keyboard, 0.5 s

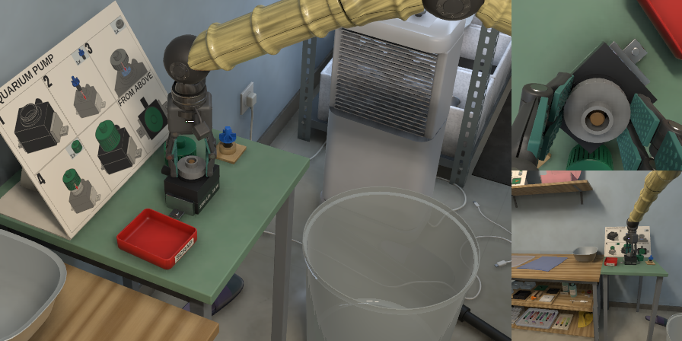R -109 1023 1287, -1 100 0, -100 -1 -6, 54. Camera 1109, 1 63 78, 100 -1 0

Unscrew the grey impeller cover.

> i1 q63 l1 x11
